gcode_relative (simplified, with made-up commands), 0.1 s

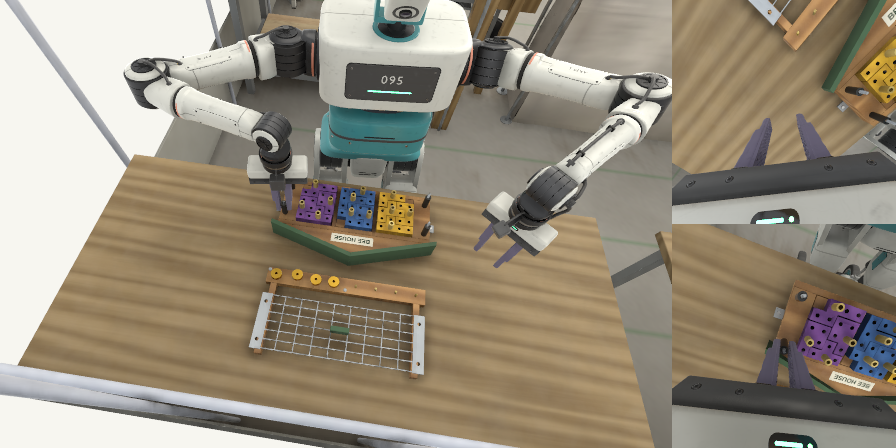R 321 -241 95, 0 0 -100, -7 100 0, 15. L 450 255 128, 0 0 -100, -72 -69 0, 46. Base. Camera 826 -118 878, -50 1 -87, -4 100 4

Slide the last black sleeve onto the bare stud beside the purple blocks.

T1 G91 G1 X0.1 Y-0.1 Z-3.1 A0.0 B0.0 C0.0 S0.0
